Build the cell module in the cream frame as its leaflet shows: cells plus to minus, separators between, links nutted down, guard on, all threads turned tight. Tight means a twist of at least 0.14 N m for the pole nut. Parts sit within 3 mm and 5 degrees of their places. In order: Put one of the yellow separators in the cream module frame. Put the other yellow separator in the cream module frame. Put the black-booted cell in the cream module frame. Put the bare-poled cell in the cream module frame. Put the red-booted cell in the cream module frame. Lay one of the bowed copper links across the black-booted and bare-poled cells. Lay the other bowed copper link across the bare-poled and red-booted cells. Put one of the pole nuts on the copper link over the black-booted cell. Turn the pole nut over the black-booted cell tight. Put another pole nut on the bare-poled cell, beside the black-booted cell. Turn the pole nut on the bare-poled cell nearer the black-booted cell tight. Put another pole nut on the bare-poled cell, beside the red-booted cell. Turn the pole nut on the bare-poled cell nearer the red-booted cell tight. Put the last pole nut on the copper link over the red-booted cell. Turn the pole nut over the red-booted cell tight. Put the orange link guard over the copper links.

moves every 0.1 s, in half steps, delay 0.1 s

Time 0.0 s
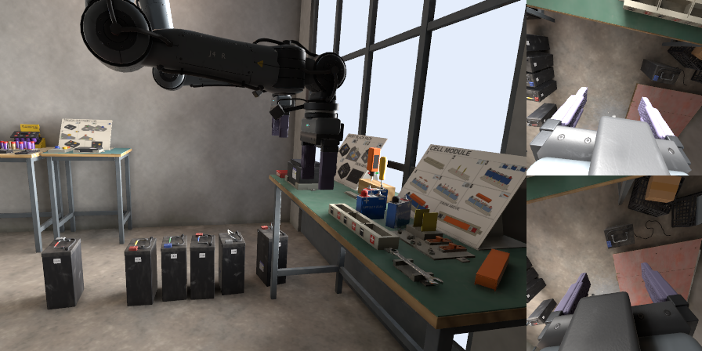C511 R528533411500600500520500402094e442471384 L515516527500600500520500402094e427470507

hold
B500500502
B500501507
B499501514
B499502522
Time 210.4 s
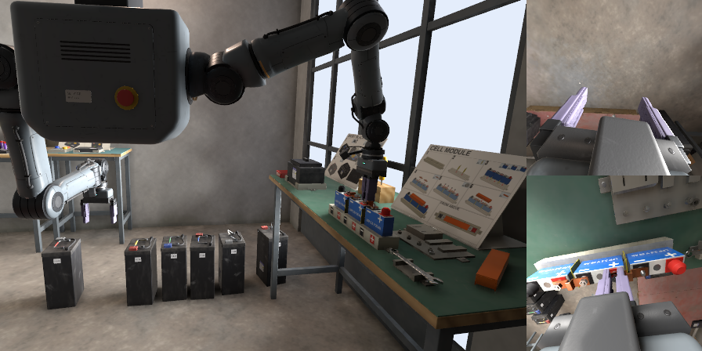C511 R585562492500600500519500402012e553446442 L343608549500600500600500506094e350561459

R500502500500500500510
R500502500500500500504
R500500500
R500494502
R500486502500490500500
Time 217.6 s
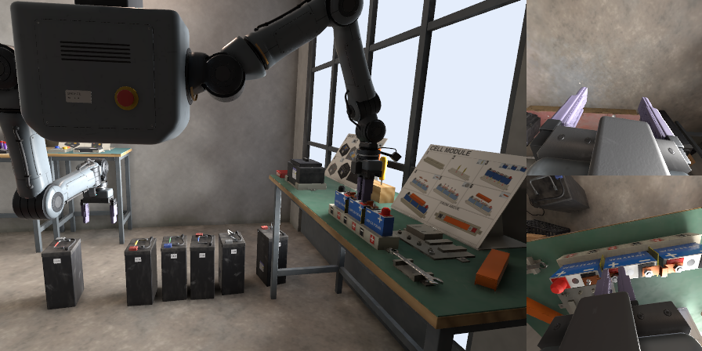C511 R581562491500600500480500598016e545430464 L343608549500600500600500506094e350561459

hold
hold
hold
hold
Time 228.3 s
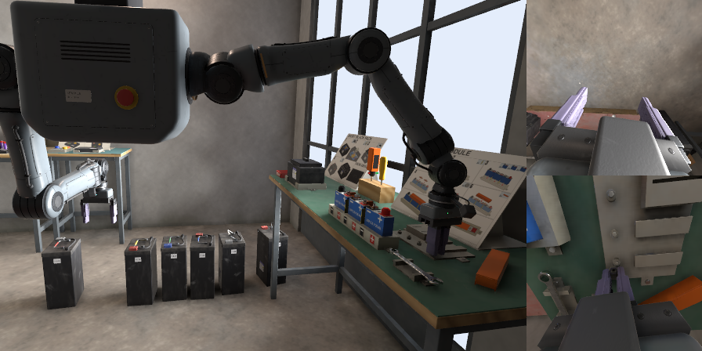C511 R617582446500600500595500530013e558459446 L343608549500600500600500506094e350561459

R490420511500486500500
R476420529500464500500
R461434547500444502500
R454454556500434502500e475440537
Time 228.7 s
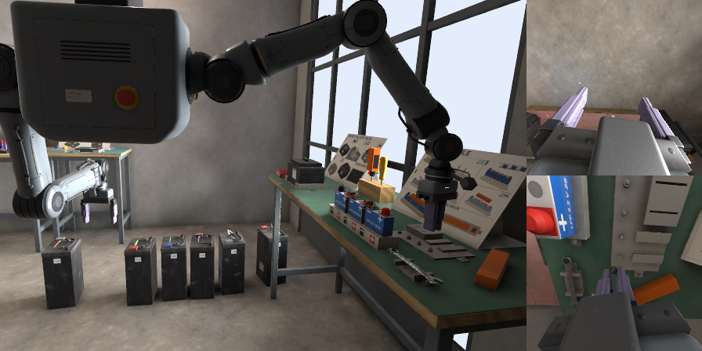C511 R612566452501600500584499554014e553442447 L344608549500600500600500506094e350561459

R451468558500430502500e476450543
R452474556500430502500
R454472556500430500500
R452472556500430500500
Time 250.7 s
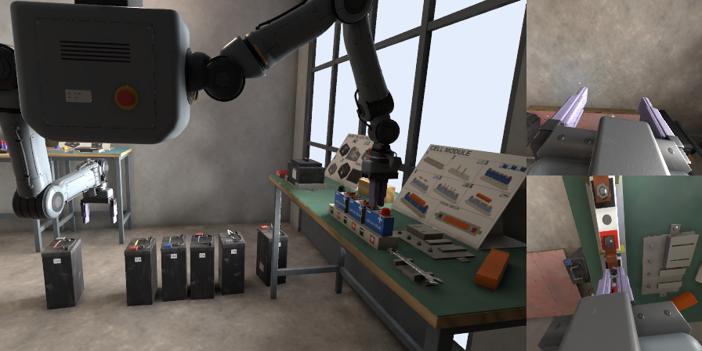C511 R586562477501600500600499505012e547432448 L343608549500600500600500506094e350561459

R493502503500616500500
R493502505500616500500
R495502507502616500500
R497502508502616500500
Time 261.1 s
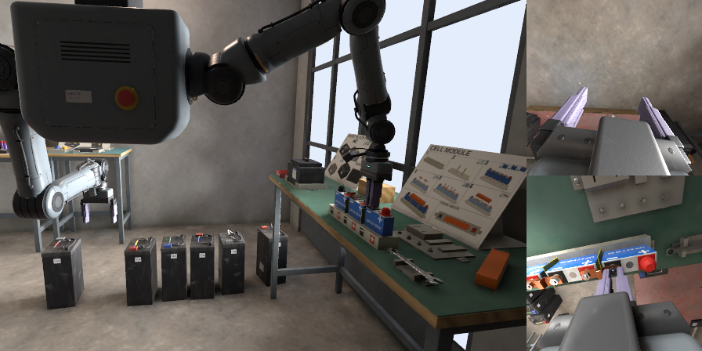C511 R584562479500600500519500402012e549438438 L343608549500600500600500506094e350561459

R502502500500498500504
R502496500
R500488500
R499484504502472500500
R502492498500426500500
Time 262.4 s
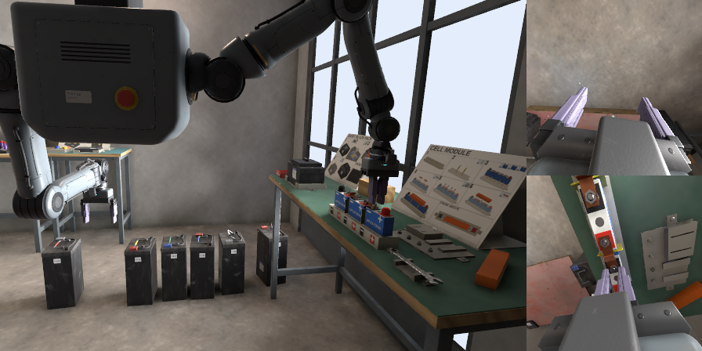C511 R587560478500600500594500534016e545430452 L343608549500600500600500506094e350562459

R505500505500384500500
R505498507500384500500
R505498507500384500500
R503500507500384500500
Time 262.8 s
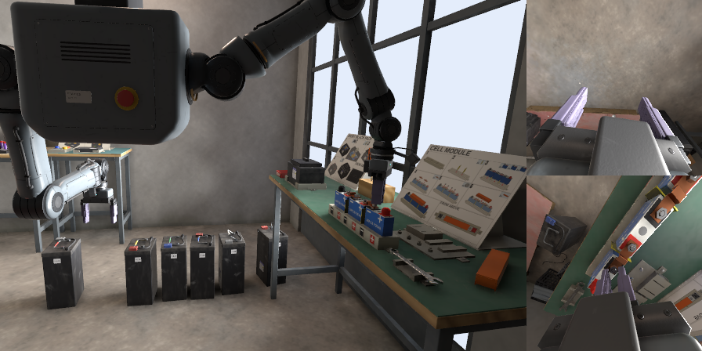C511 R588560479500600500532500595016e544428462 L343608549500600500600500506094e350562459

R499506504500410500500e495500538
R500514502502460500500
R500514500502492500500
R500508500500500500500
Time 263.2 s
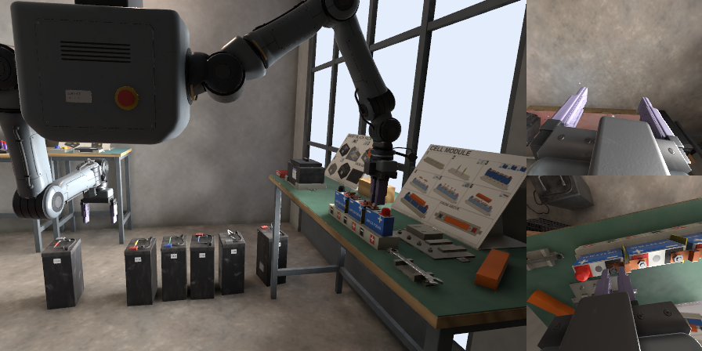C511 R588562480500600500480500598016e544429467 L343608549500600500600500506094e350561459

R500500500500500500484
hold
R500500500
hold
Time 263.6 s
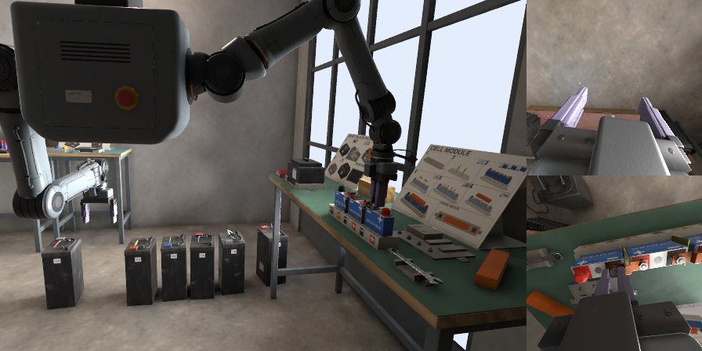C511 R588562480500600500480500598016e544429467 L343608549500600500600500506094e350561459

hold
hold
R500500498500528500500
R499500496500574500500
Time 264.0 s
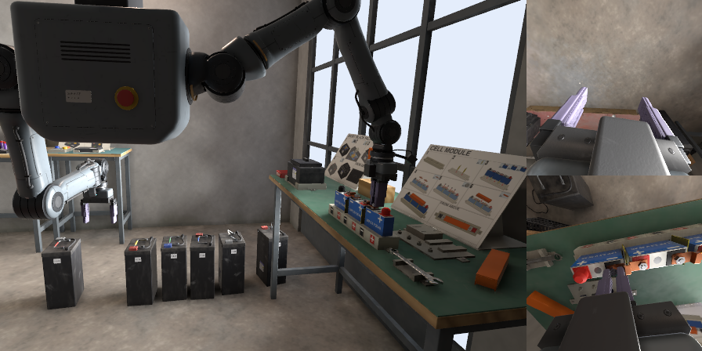C511 R588562480500600500483500599012e544429466 L343608549500600500600500506094e350561459

R499500494500606500500
R497500493500616500500e507504463
R495500493500616500500
R495500495500616500500
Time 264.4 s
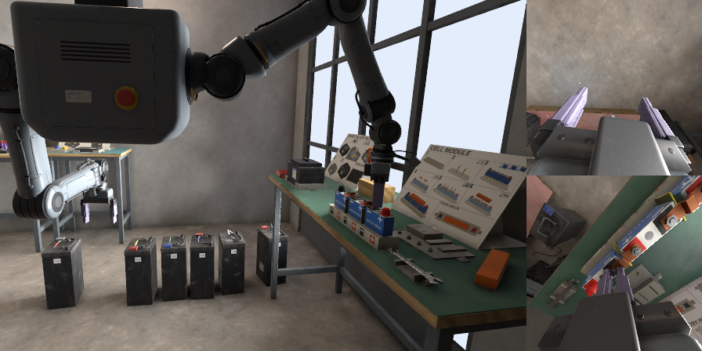C511 R588562478501600500559500581012e546430457 L343608549500600500600500506094e350561459

R494500497500616502500
R492500499502616500500
R492500501500616500500
R493500503500616502500e507514469
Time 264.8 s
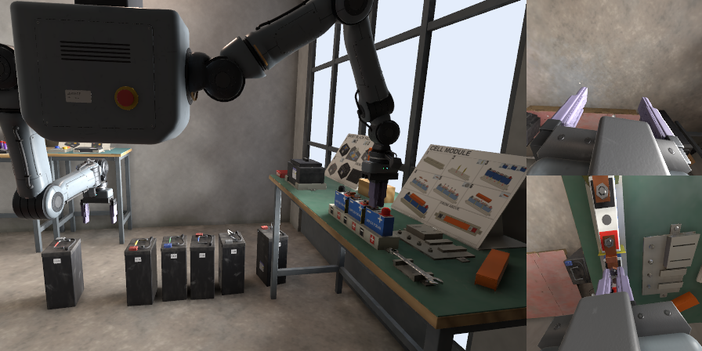C511 R586562477501600500600499504012e547433447 L343608549500600500600500506094e350561459

R493500503502614500500
R495500505502616498500
R495500507502616500500
R497500508502616500500
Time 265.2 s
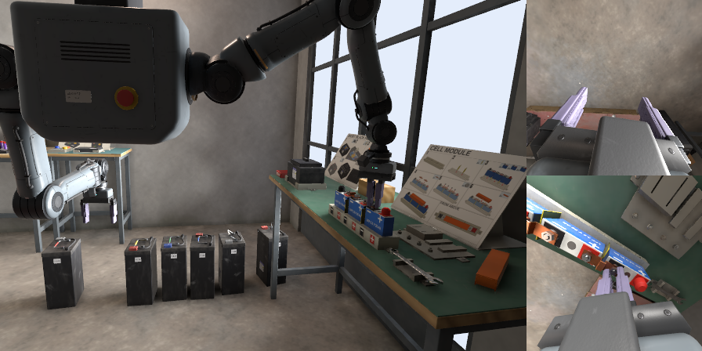C511 R584562478501600500566499425012e549437440 L343608549500600500600500506094e350561459

R499500506502590500500
R499500504500542500500
hold
hold
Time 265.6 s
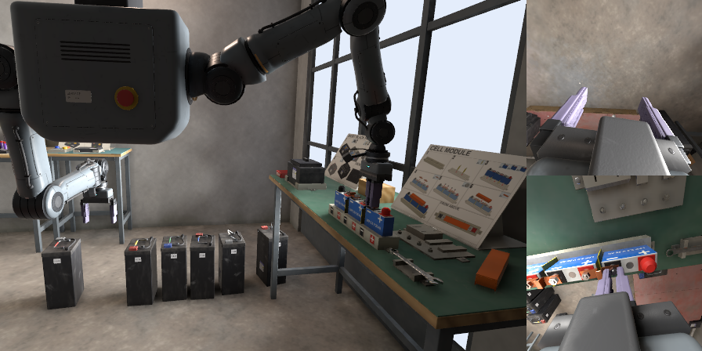C511 R584562479500600499519499402012e550439437 L343608549500600500600500506094e350561459

hold
R502500500500500500510
R502500500500500500504
R500496500
R500486500e494486501
R502482500502474500500e489478506
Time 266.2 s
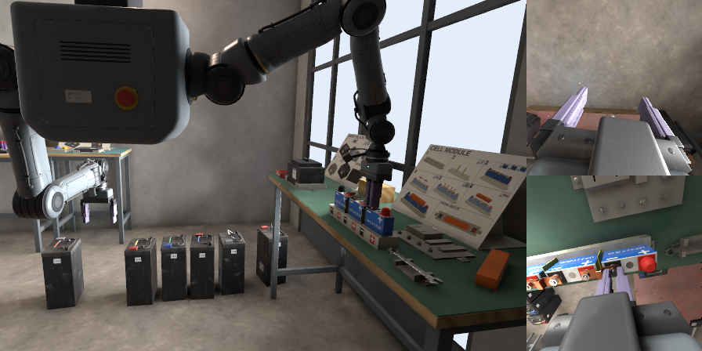C511 R584562479500600500520500402012e549439438 L343608549500600500600500506094e350561459

R505482497500430500500e488474512
R507484495500400500500e489472521
R505494495500392500500
R503502496500392500500
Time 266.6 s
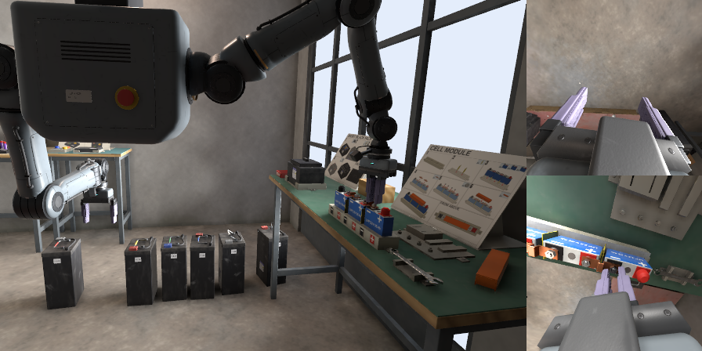C511 R585560478500600500576500435016e547433442 L344608549500600500600500506094e350561459

R505502497500392500500
R508500497500392500500
R508500499500392500500
R506500501500392500500e492486541
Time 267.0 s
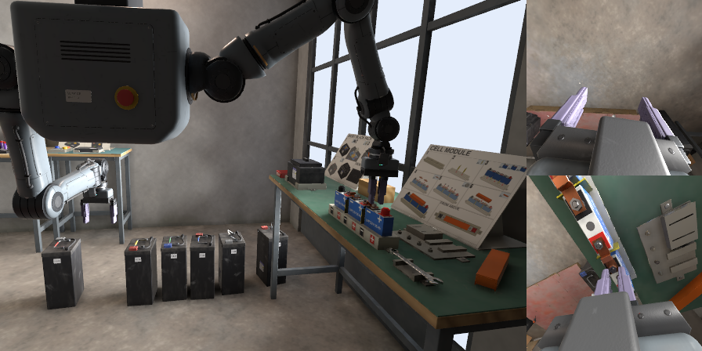C511 R586560478500600500599500513016e546430449 L343608549500600500600500506094e350561459

R506500501500392500500
R506506501500416500500
R502514502500460500500
R500516500
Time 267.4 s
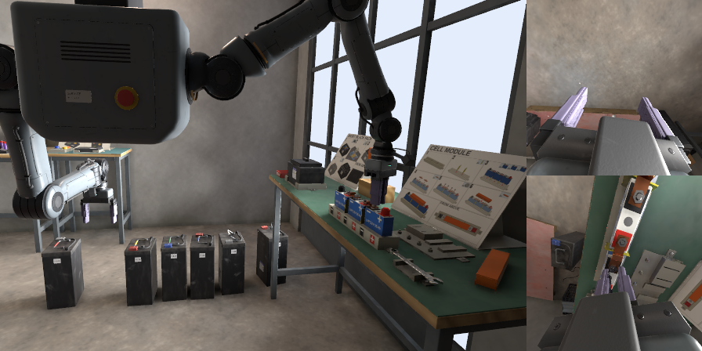C511 R587561478500600500575500566016e546430456 L343608549500600500600500506094e350561459

hold
R500504500500502500484
hold
R500498500
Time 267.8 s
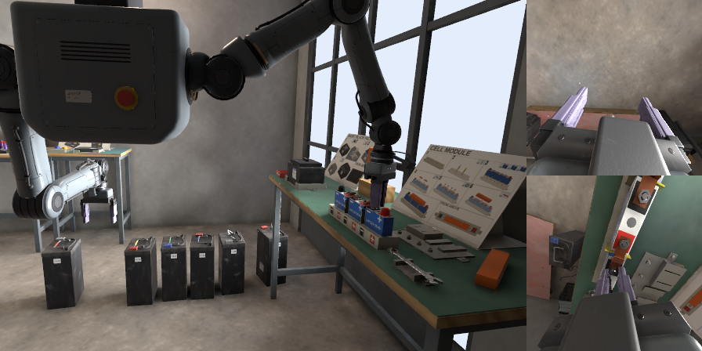C511 R587563478500600500575500566013e546431456 L343608549500600500600500506094e350561459

hold
hold
hold
R498498500500526500500
R496498499500572500500
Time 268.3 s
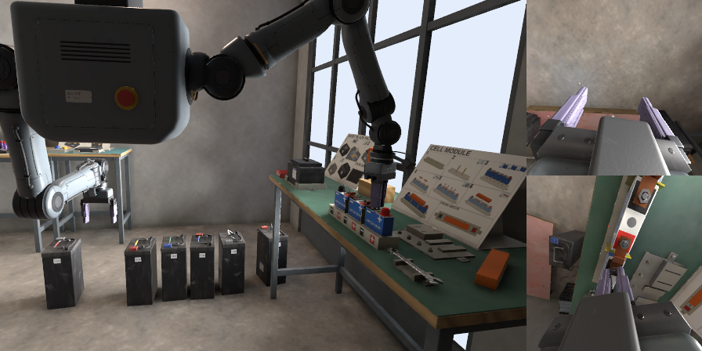C511 R587563478500600500580500560012e546431455 L343608549500600500600500506094e350561459

R494498499500602500500
R494498501502610500500
R493500503502612500500e505510466
R495500505500612500500
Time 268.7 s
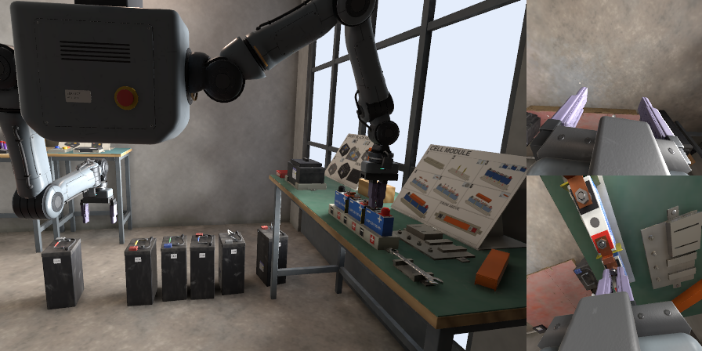C511 R585563477500600500598500482012e548433447 L343608549500600500600500506094e350561459

R495500505500614500500
R497500508502614498500
R499500506502588498500
R500500502500544500500
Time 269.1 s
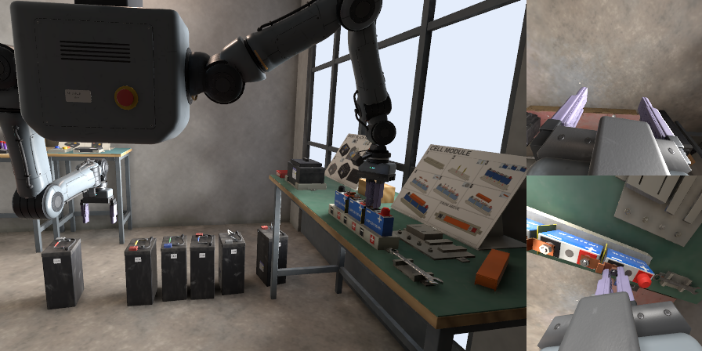C511 R584563478501600500558500418013e549437440 L343608549500600500600500506094e350561459

R500500500
hold
hold
R500500500500500500510
R500500500500500500503
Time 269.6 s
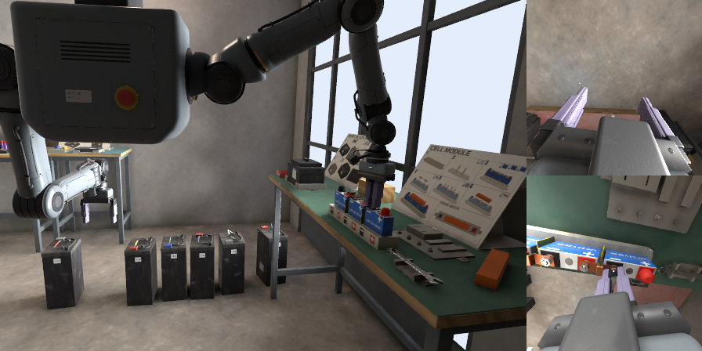C511 R584563478500600500554500416013e549437440 L343608549500600500600500506094e350561459

hold
hold
hold
hold
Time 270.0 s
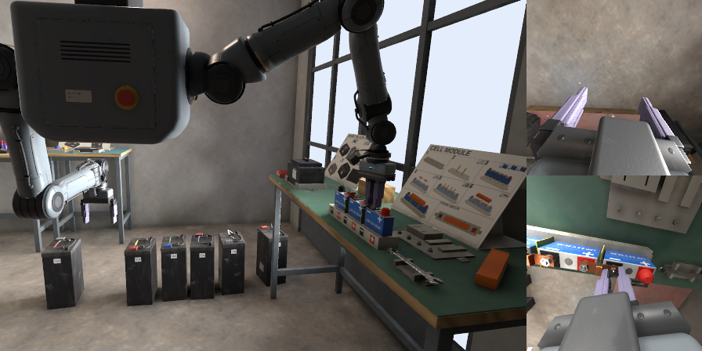C511 R584563478500600500553500415016e549437440 L343608549500600500600500506094e350561459

hold
hold
hold
R500480502
R500460502
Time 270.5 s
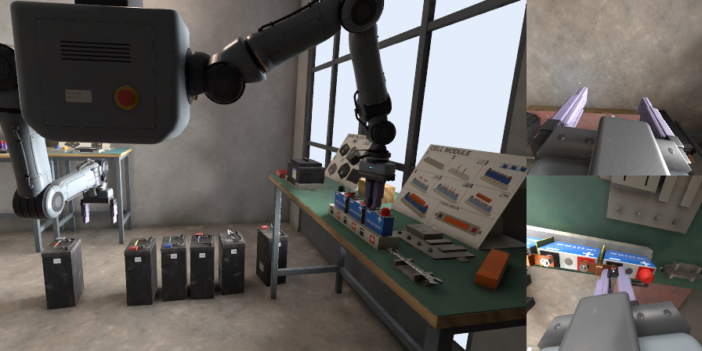C511 R584562478500600500553500415016e548436440 L343608549500600500600500506094e350561459

R502454500
R500464500
R500480500
hold
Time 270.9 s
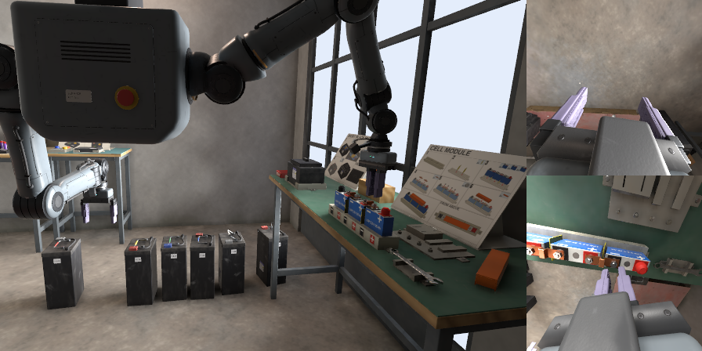C511 R584554478500600500553500415016e545432438 L343608549500600500600500506094e350561459

hold
hold
B496499500
B485498500
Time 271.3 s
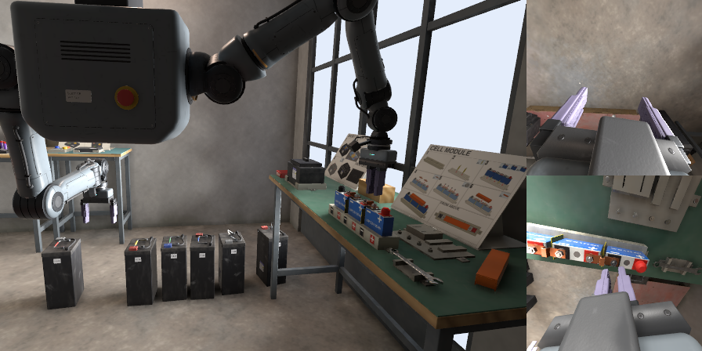C511 R584553478500600500553500415016e546432437 L343608549500600500600500506094e351561459

B469496500
B456493500
B450492500
B451493500
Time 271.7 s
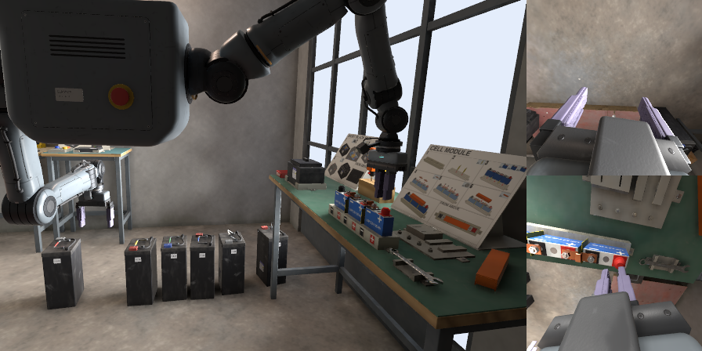C511 R588553460500600499553499415016e549432420 L347608531500600500600500506094e354561441

B459494500
B472495500
B488498500
hold
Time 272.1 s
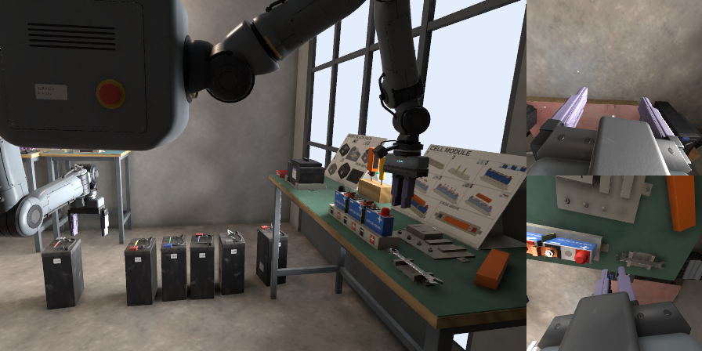C511 R591553446500600500553499415016e552432407 L350608517500600500600500506094e357561428

hold
R498500502
hold
hold
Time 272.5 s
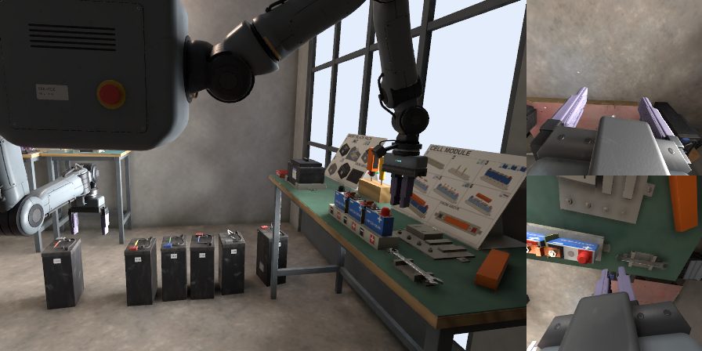C511 R591553448500600500553500415016e552431408 L350608519500600500600500506094e357561429

hold
hold
hold
R522508491500498500540
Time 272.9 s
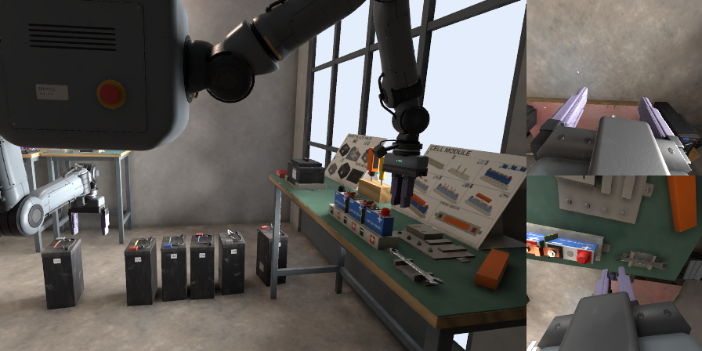C511 R591553448500600500553500415016e552431407 L350608519500600500600500506094e357561429

R547516481500494500540
R569522469500490500540
R586528464500488500540
R593530461500488500532
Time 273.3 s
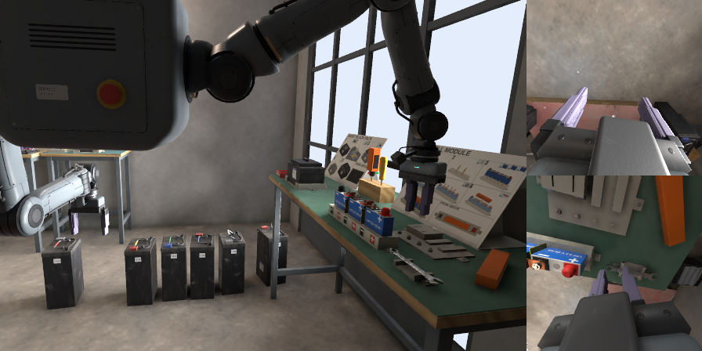C511 R605558442500600500559500419042e556438411 L350608519500600500600500506094e357561429

R594532461500488498500
R594532461500488498500
R594532461500488500500
R593530461500488500500
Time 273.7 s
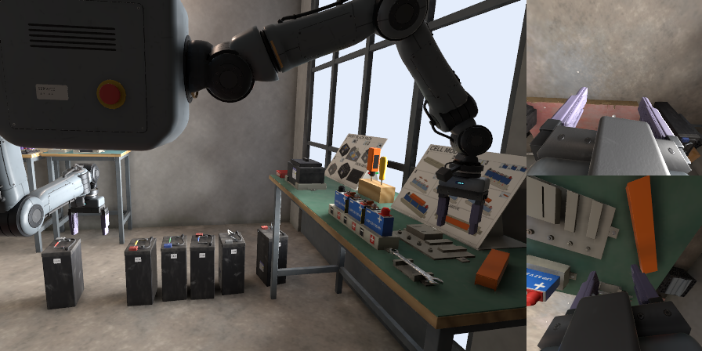C511 R626565433499600500566500425060e562451417 L350608519500600500600500506094e357561429

R588530462500488498500
R567528471500492498500
R541524484500496498500
R519514493
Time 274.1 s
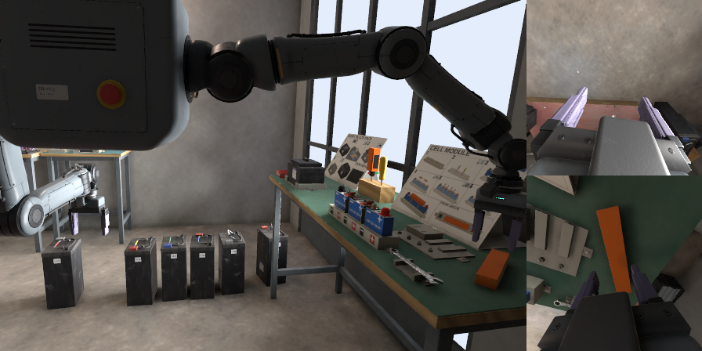C511 R641571427499600500571501430060e566468421 L350608519500600500600500506094e357561429

hold
hold
hold
R500522502500498500500
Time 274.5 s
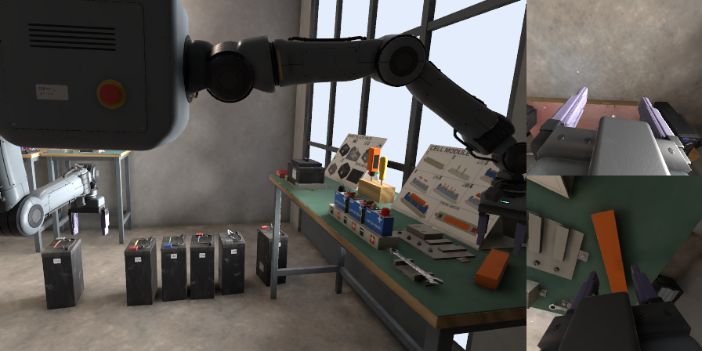C511 R642572426500600500571500430060e566469421 L350608519500600500600500506094e357561429

R500546502
R500556502
R500552500
R500538500
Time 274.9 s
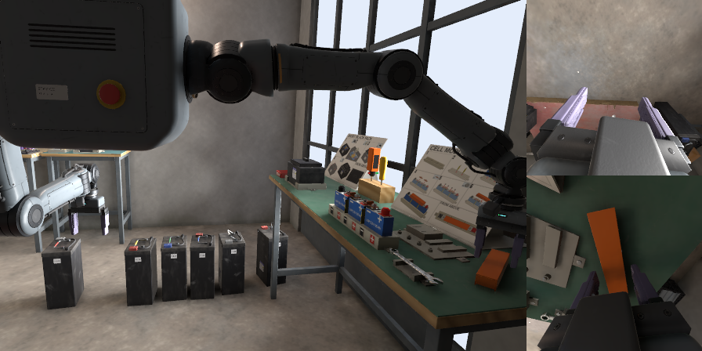C511 R642583427500600500572500430060e567478423 L350608519500600500600500506094e357561429

R502522500
R502510500
hold
hold
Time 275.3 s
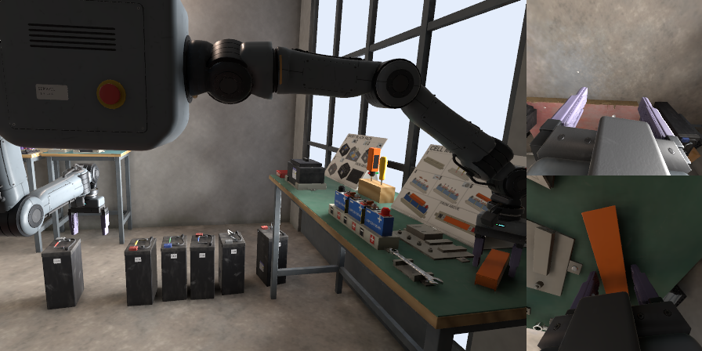C511 R642586427500600500572500430060e567480424 L350608519500600500600500506094e357561429

R500500500500500498460
R500500500500500500460
R500500500500500500460
hold
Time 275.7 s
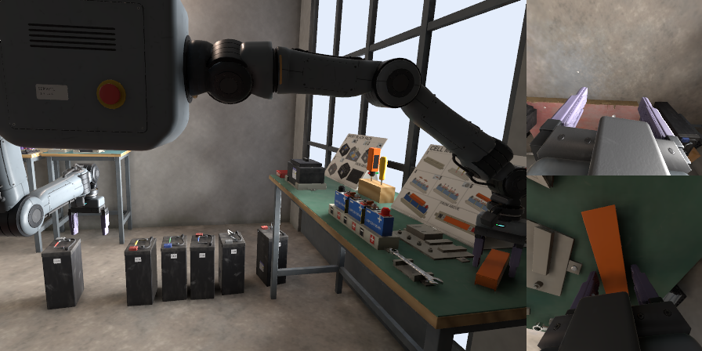C511 R642586427500600500572500430053e567480424 L350608519500600500600500506094e357561429

R500500500500500500460
R500500500500500500461
hold
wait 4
R500496500
